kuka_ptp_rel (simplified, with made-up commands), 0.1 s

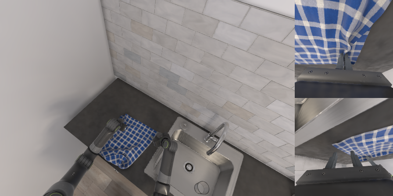R joints 54 -11 53 29 -74 -46, 695 98 228, 28 62 -73, -91 41 0, 43. L joints 30 23 91 15 -94 9, 637 350 197, 46 11 -88, -8 99 8, 2. Torso joints 760. Camera 313 -25 1267, 49 28 -83, 56 -83 6

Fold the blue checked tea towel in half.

R: PTP_REL {A1 1.09, A2 -0.09, A3 -3.70, A4 0.51, A5 2.55, A6 -1.01}
L: PTP_REL {A1 0.01, A2 0.03, A3 -0.08, A4 0.04, A5 0.06, A6 -0.01}
L: GRIP(1.8)
